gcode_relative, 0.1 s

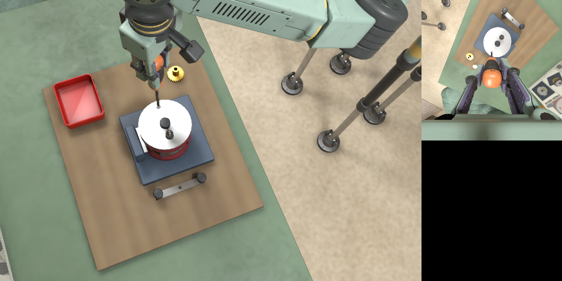R 813 38 1075, 0 0 -100, 89 45 0, 31. Base. Camera 941 377 1752, -21 -25 -95, -88 48 7

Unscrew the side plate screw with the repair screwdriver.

G91 G1 X-0.9 Y-0.8 Z0.0 A0.1 B0.0 C12.3 S0.0
